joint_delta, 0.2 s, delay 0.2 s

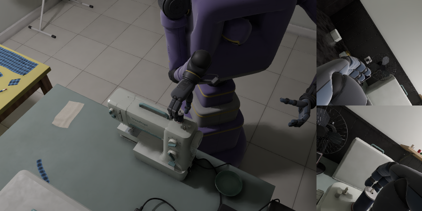R joints 15 0 -6 137 134 102 -140, 427 -338 1069, 33 -21 -92, 45 -82 35, 50, tips 17 7 105, 26 73 107, 7 73 107. L joints 45 41 -75 89 27 25 125, 490 64 1014, -12 -98 17, -99 14 9, 83, tips 17 11 104, 26 -92 107, 7 -92 107. Torso joints 413. Camera 1028 -543 1897, -62 13 -78, 25 97 -4

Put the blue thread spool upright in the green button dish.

R496501500499501497504498t500503500i500497500m500498500
